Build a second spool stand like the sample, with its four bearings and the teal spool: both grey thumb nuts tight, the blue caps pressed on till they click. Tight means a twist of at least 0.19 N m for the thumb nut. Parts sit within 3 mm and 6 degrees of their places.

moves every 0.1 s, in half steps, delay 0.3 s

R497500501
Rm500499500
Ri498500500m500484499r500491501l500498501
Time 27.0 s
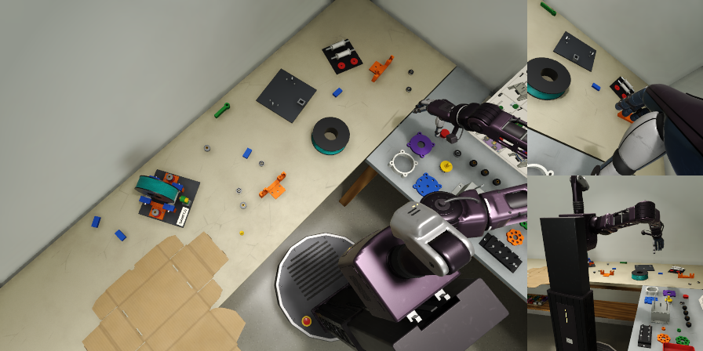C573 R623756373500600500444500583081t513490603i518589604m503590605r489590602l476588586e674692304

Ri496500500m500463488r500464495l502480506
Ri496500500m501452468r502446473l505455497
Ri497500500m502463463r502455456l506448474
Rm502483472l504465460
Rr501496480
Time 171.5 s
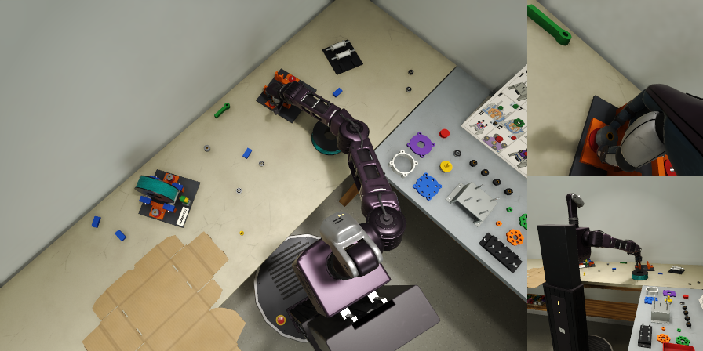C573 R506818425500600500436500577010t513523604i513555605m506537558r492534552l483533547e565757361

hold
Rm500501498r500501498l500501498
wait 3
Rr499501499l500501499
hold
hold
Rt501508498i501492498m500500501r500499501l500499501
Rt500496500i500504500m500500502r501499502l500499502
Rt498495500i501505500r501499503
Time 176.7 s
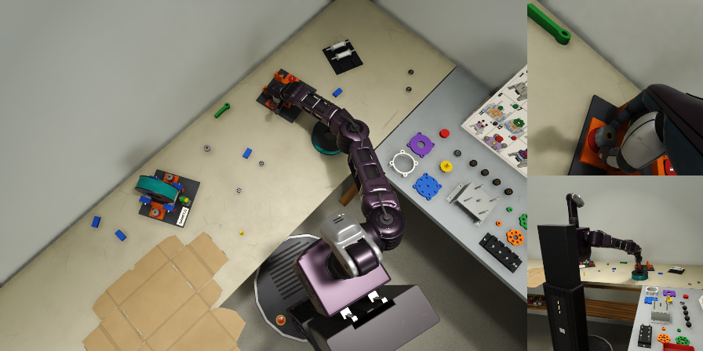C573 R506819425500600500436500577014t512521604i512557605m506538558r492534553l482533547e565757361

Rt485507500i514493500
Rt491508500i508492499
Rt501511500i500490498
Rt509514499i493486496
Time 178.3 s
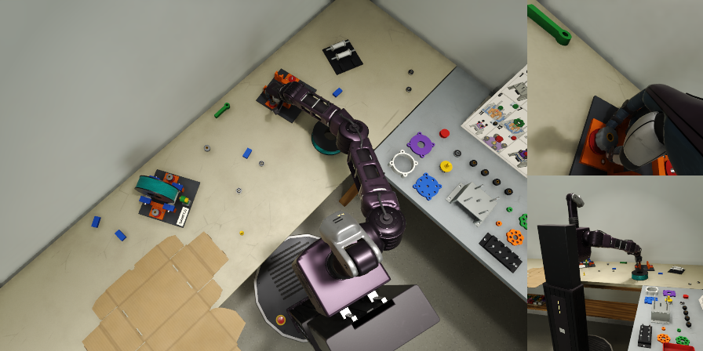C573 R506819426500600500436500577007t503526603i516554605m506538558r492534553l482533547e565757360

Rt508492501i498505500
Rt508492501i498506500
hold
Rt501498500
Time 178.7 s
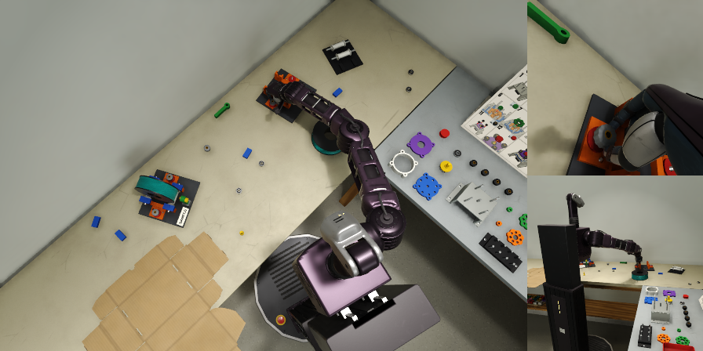C573 R506819426500600500436500577008t507526603i514555605m506538558r492534553l482533547e565757361

Rt499499500
Rt500501500
Rt499500500m500500501
Rm500499503r499500502l500500501
hold
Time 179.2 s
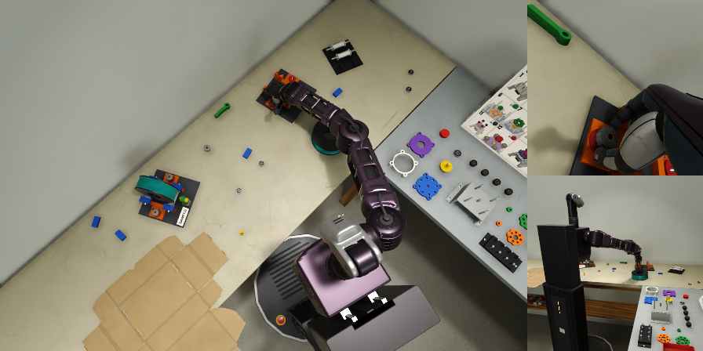C573 R506819425500600500436500577018t514519604i512560605m506538558r492534553l482533547e565757360

R499490497t499499500i500501500m499499503l500500501
R499470497504496498500l500500502
R499458494512490493500
R499468494521482490500
R497486493525478488500
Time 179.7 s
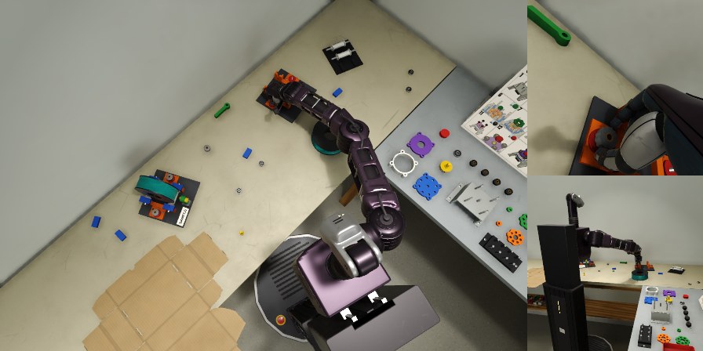C573 R506818425500600500436500577017t513519604i512561605m506537561r491534555l482533548e565757361

R497496493525476488500
R497500493526474486500
R500502493528474487500
R498500492528476487500
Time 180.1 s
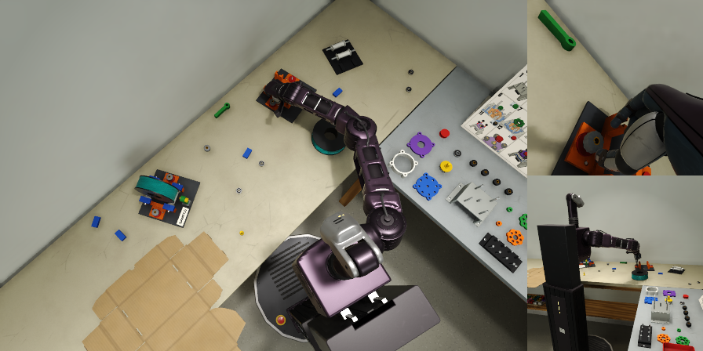C573 R506812425506599515426494567018t512518604i512561605m505537562r491534555l482533550e570754362

R500500493526476486500
R498502492526474486500e514496500
R500502493526474486500
R500502493528476487500
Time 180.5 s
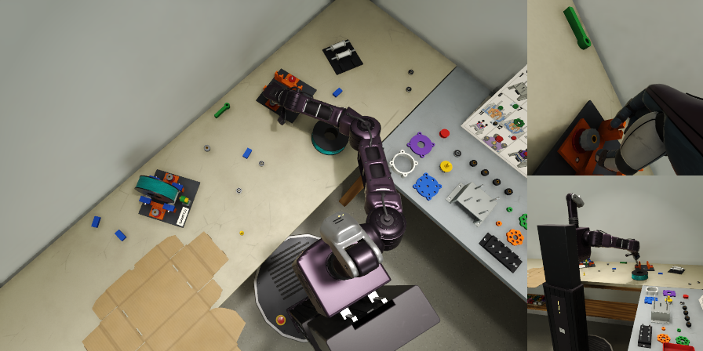C573 R506812425511593536415490551018t512518604i512561605m505537562r491534555l482533550e574754362

R500502493528476487500
R500502493526476486500
R499500494526476486500
R499502494525476488500
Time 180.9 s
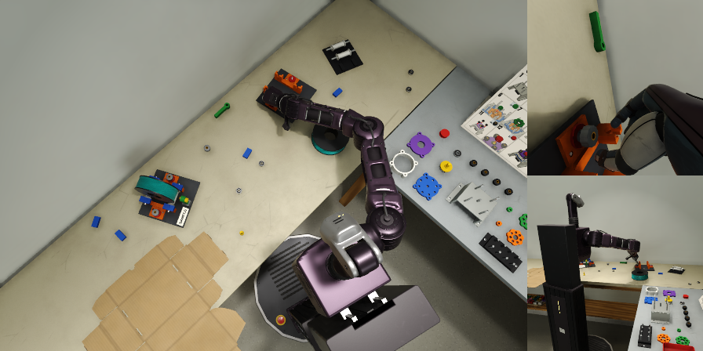C573 R506813425512584553407491535018t512518604i512561605m505537562r491534555l482533550e576754362

R501502496524478489500
R501502496520482492500
R501500496517484492500
R501500496512488493500
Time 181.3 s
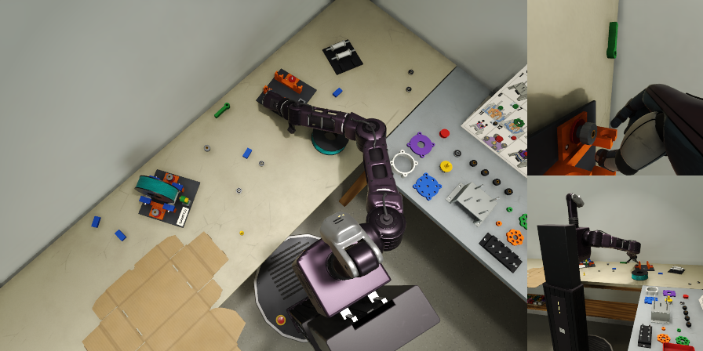C573 R506813424508570571401496515018t512518604i512561605m505537562r491534555l482533550e579756361

hold
hold
R498514499502498501500
R498526499503498499500
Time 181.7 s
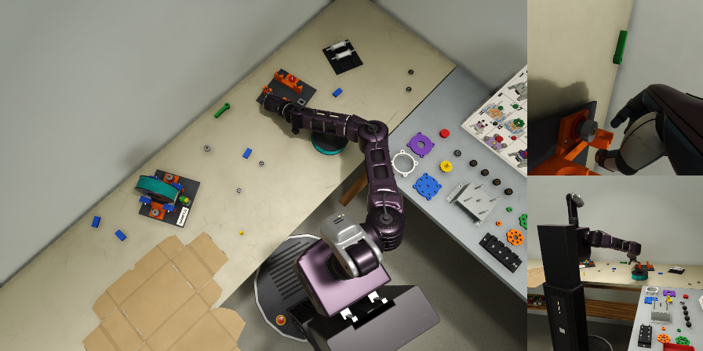C573 R506813424504562578400500505018t512518604i512561605m505537562r491534555l482533550e581758361

R498530499
R498522499
R499514497
hold
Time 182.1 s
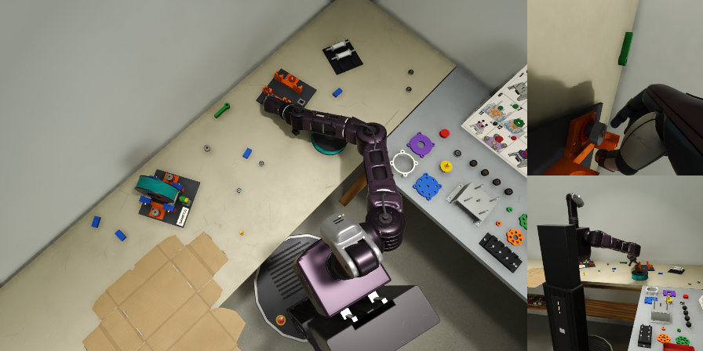C573 R506817424503561579400500504018t512518604i512561605m505537562r491534555l482533550e580760360

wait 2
Rt500504500i500495500
hold
Rt500504500i500495500
Rt500503500i500495500
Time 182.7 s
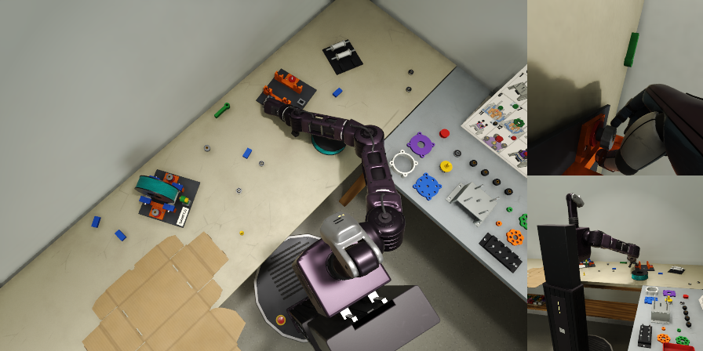C573 R506819424503561579400500504018t512518604i512561605m505537562r491534555l482533550e579763359

Rt500499500i500495500
Rt501505499i501494498
Rt502519494i503481493m500500498r500500498l500500498
Rt504532486i506470485m500500497
Rt504535483i506467482r500500497l501500498
Ri507467482m500500497l501501498
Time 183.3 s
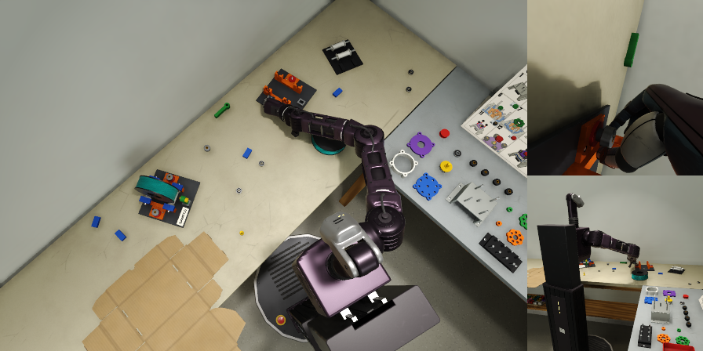C573 R505819424503561579400500504012t513522604i513555605m505537562r491534555l482533550e579763359

Rt505534483r500500498
Rm500500497r500500498l500500498
Rr500500498l500500498
hold
R498496499500510500500m500500498r500500498l500501498
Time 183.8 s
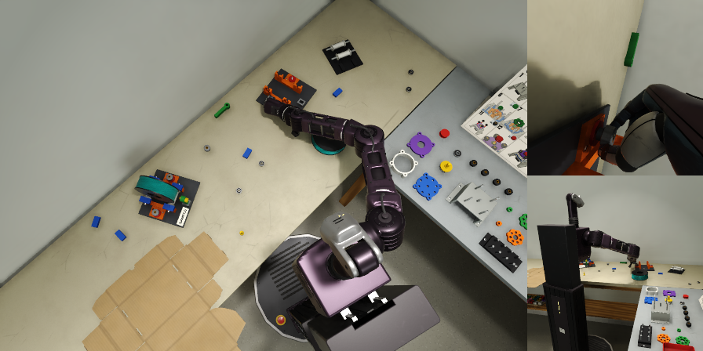C573 R506819425503561579400500504009t513524604i513554605m505537558r491534552l482533547e579763359

R497496498500522500500
R495496497500528500500
R494496494500528500500m500501498r500501498l500501499
R493496496500528500500
R494498494500528500500
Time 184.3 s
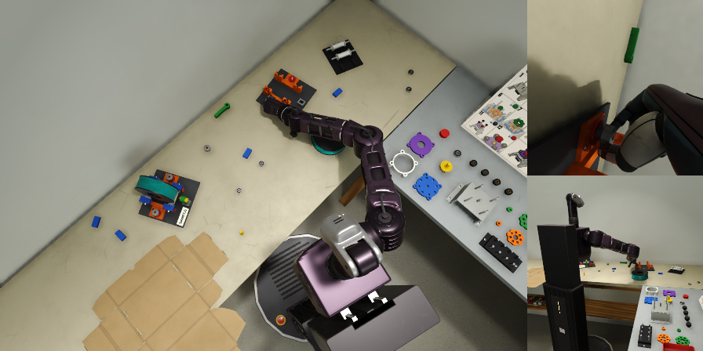C573 R506819425509561578401500511008t513525604i513554605m505537555r492534549l482534544e578764358

R493496493500528500500
R493496493500528500500
R493496493500528500500
R493496493500530500500
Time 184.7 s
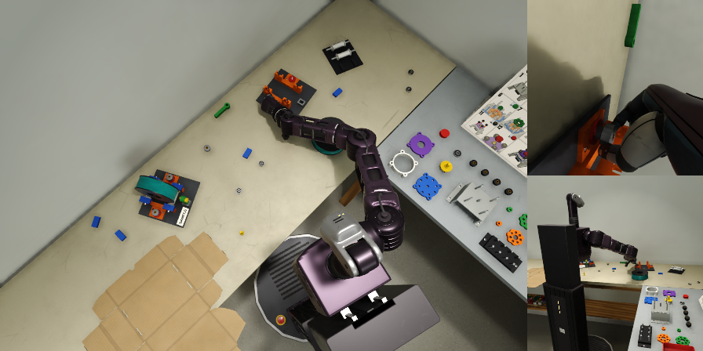C573 R506819425522562576404500528008t512525604i513553605m505538553r492535548l482535543e573766357

R492496494500530500500
R492496494501528498500e452498492
R492496494501528498500
R492496494500530500500
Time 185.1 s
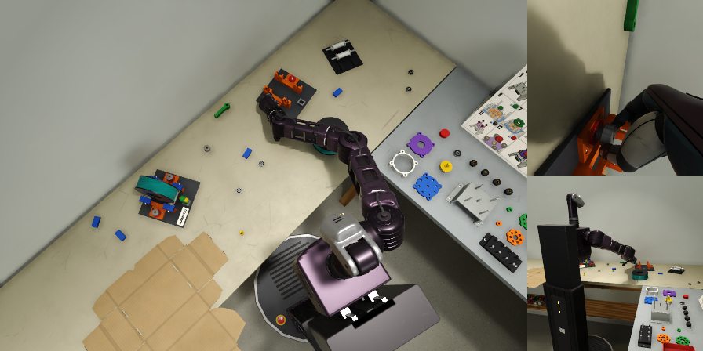C573 R506819425538562569412500548008t511525604i513553605m505538553r492535548l482535543e566768356

R492496494500530500500
R487496491500526500500
R487496491500516500500
hold
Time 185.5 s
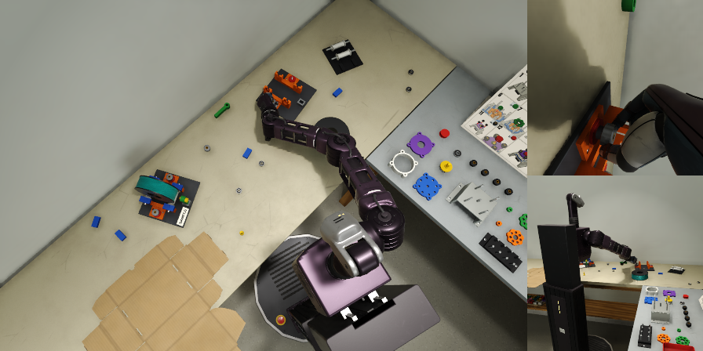C573 R506819426551562560424500565006t512526603i513552604m505538553r492535548l482535543e557768354

hold
hold
Rt505526487i505474485r500501499l500500499
R482494488t505526486i505475486
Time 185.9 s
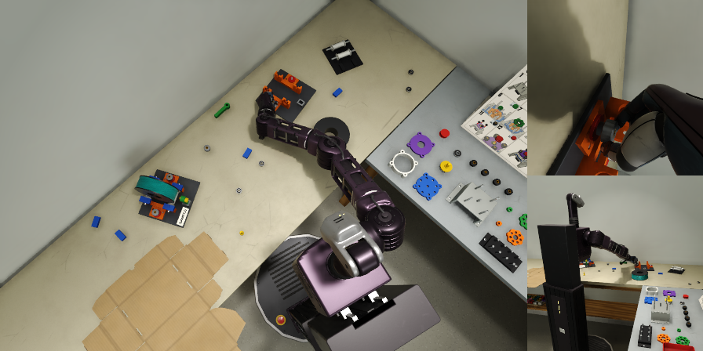C573 R507820426559562553433500574002t512529602i513550604m505538553r492535548l482535543e550768352

hold
Rt505527486i505475486
hold
R498498496500500500500
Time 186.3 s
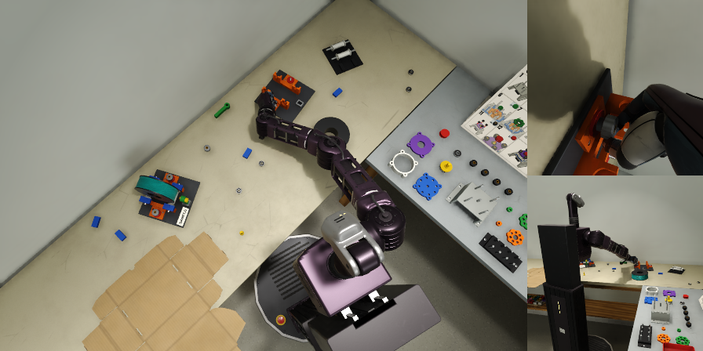C573 R507820426559562552433500575000t513533601i514545602m505538553r492536547l481535543e550768352

R501500496t507524486i506474483
hold
Rt508521488
Ri505476484
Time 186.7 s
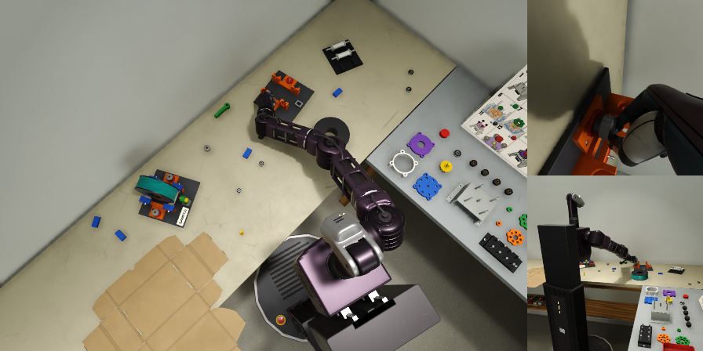C573 R506819426559562552433500574000t509539600i515543602m505538553r492536547l481535542e550768352

hold
hold
Rt507515490i505479487
Ri505480487
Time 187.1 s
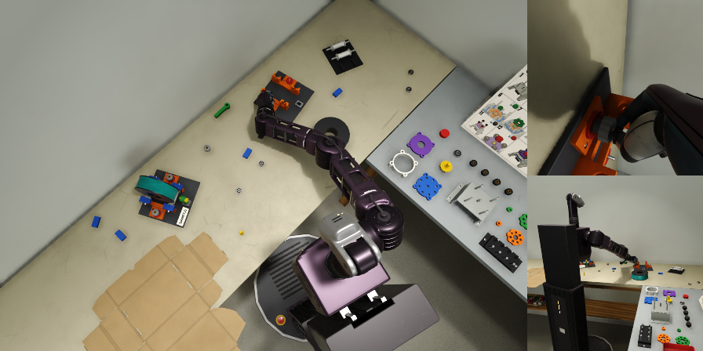C573 R506819427559562552433500575000t508546597i515538600m505538553r492536547l481535542e550768352

Rt505505496i503490495m500500501r500499501l500500501
Rt502486504i500509503m500500504r500499505l500499503
Rt500473507i499524505m500499505r500497506l501498506
Rt500473506i499527505m500499507r500499507l501499504
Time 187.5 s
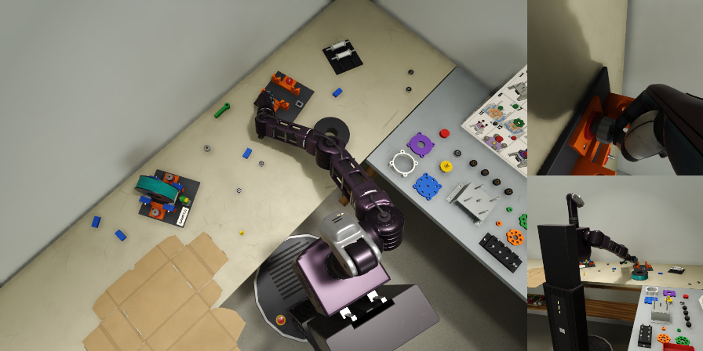C573 R506819426559562552433500575000t508547597i516536601m505538553r492536547l481535542e550768352

Rt502479504i499524503
Rt503491502i499508501m500500504l500500501
Rt504497501m500500502l500500501
Rt504497501i499505500r500500501
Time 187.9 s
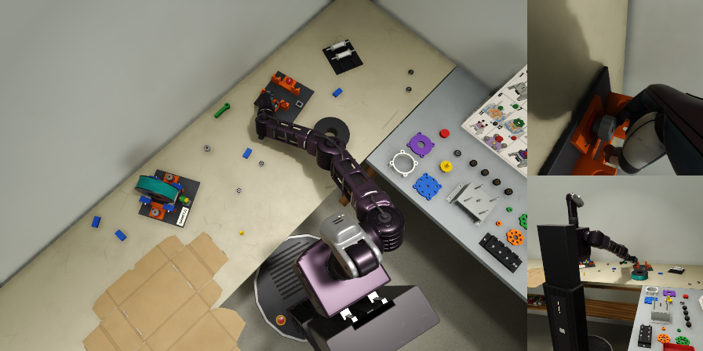C573 R507819426559562552433500575012t508522603i515557606m505537559r492533554l482534547e550768352

Ri498506500l500500501
Rt503498501
Ri498508500
Rt502499501i497508499l500500501
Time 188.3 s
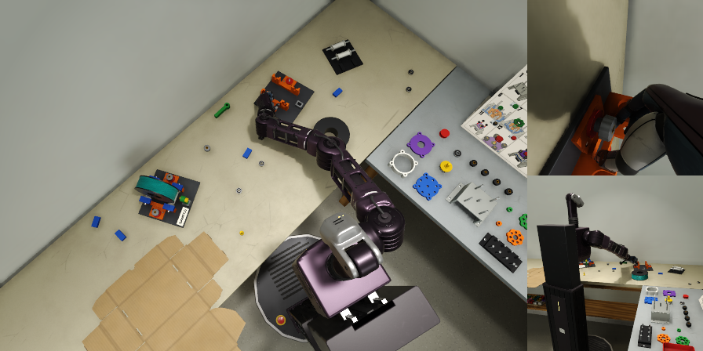C573 R506819425559562552433501575017t512518604i514557605m505537562r492534555l482534548e550768352

hold
R496496499502494501500t500500501i497509500l501499501
R492494494502482501500t498501500i497510501
R493496493500472500500i498511501
R497498493500466500500
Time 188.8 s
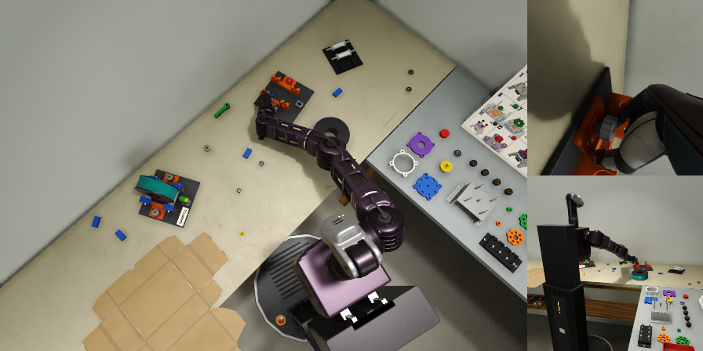C573 R506820425559562552433501574018t515517605i513557604m505537562r492534556l482534550e550768352

R501498496500462500500
R501498496500460500500
R502498497500460500500i500504501
R504498498500460500500i500501501
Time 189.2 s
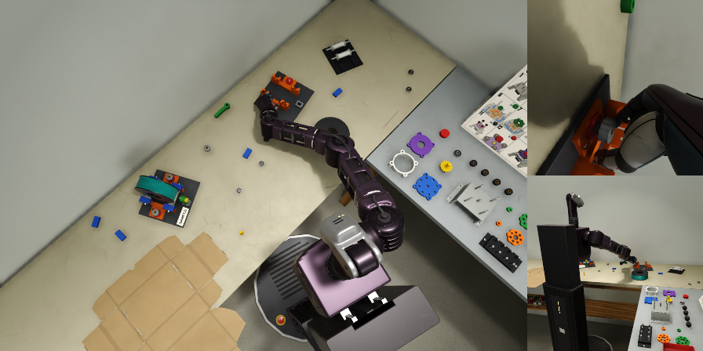C573 R505819425549562562422500562020t513518605i512563605m505537562r492534556l482533550e559769354

R505498496500460500500i501494500
R505498496500462500500i501493500
R504498498500466500500
R504498498499470502500
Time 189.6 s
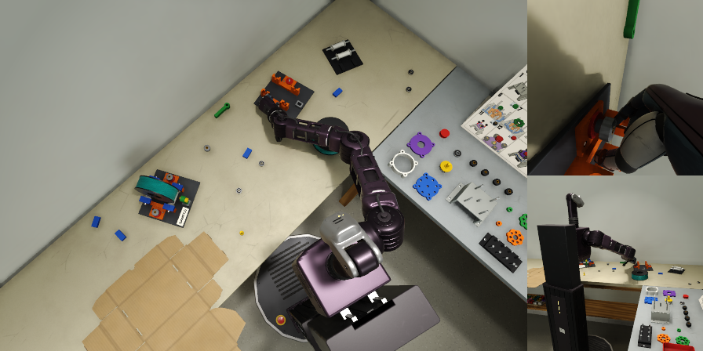C573 R505819425530562573407500538022t513518605i511568606m505537562r492534556l482533550e570768357

R504500498499476502500
R506500499500480500500
R504500501500486500500t499497500
hold
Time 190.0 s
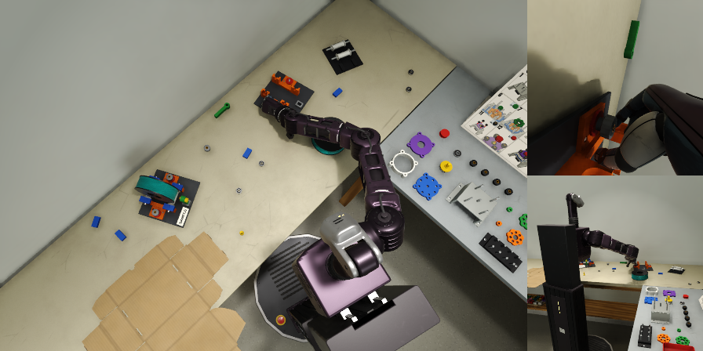C573 R505819424513562578401501516018t513519605i512562606m505537562r492534556l482533550e577765358

Rt498496499
hold
Rt497495500
hold
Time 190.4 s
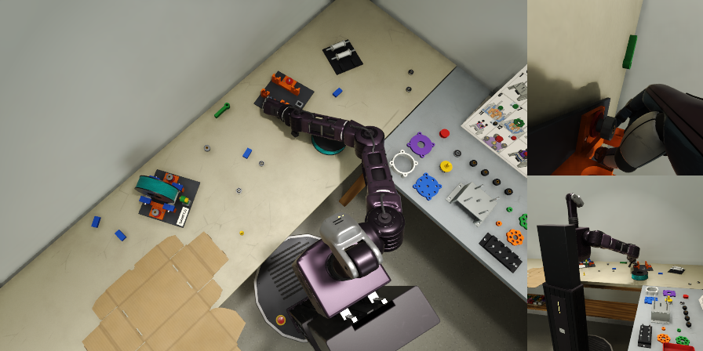C573 R505819424502562578400500503017t514520605i512562606m505537562r492534556l482533550e579763359

R499500497501498498500
R497500491t497494500
R494498487500498500500
R493498486500496500500e502496501
R493498488e501494503
Rt501502501e499498502
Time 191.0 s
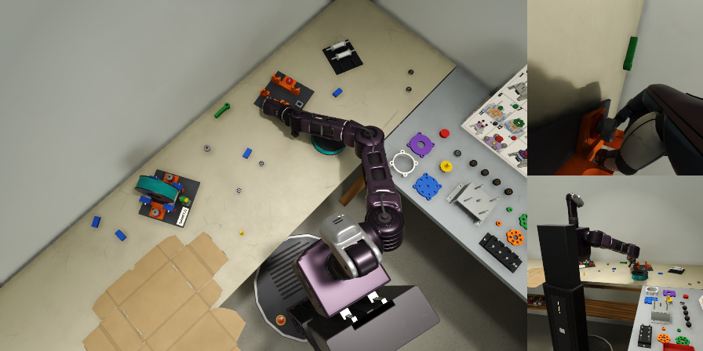C573 R504819423502562579400500502019t512517604i512562606m505537562r492534556l482533550e580764358

Rt501503501
hold
Rt501502500
Rt501506500i500493500
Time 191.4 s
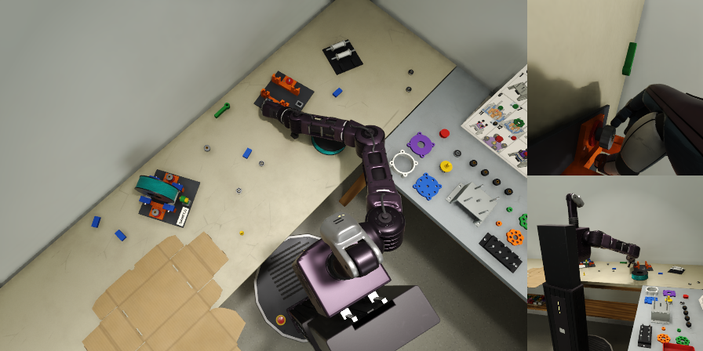C573 R503819421500562579400500500023t511514604i512562606m505537562r492534556l482533550e580763359

Rt501506500
Rt500506500i500493500
Rt500506500i501493500
Rt500502499i500496499
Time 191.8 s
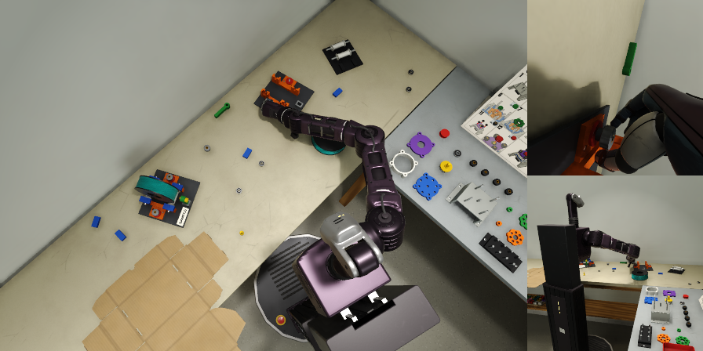C573 R503819421500562579400500500016t512519605i512559606m505537562r492534556l482533550e580763359

Rt502516495i503483494m500500499r500500498l500500499
Rt503529488i505471486m500500497l500500498
Rt505537481i508465479r500500497
Rt505536482m500500497l501500498
Rt505536482i507465480m500500497r500500498l501500498
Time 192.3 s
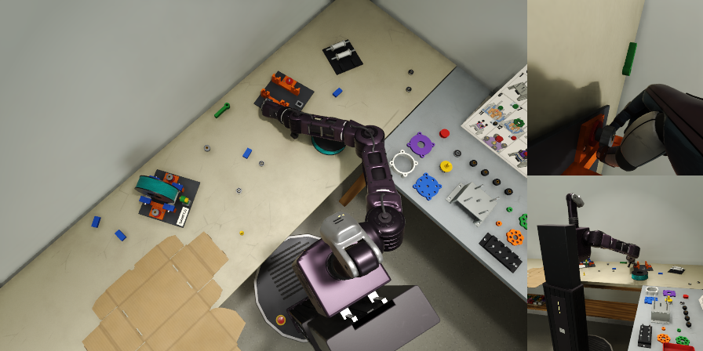C573 R503819421500562579400500500011t512522605i513554606m505537562r492534556l482533550e580763359

Rr500500498
Rm500500497r500500498l500500498
hold
R499498494500502500500m500500498r500500498l500500498
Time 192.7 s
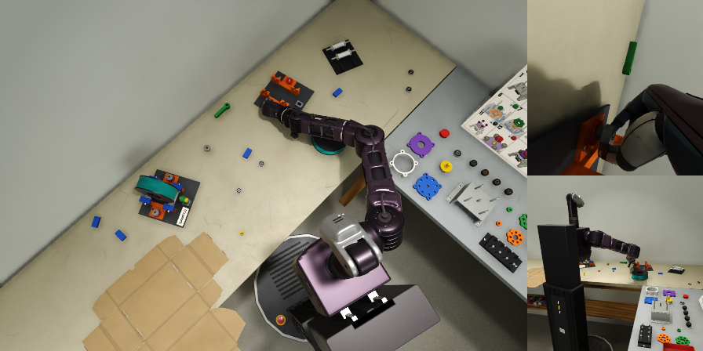C573 R503819422500562579400500500009t512524604i513553605m505537558r492533553l483533547e580763359

R497496493502512501500m500500498r500500498
R496496492502522501500
R496496492500528500500
R496496492500530500500t507535482m500501498r500501499l500501499
R496496492500528500500
